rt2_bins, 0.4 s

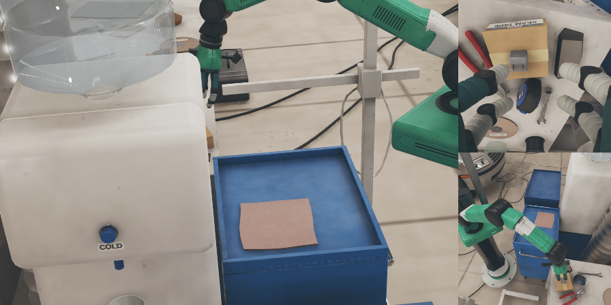R 669 304 102, 14 21 -97, -83 56 0, 47, tips 18 -31 147, 18 31 147, -18 31 146, -18 -31 146. Camera -661 1620 970, 60 -64 -49, -75 -66 -6

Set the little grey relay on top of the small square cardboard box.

1 128 128 128 128 128 128 161 128 128 128 128 128 128 128 128 128 128 128 128
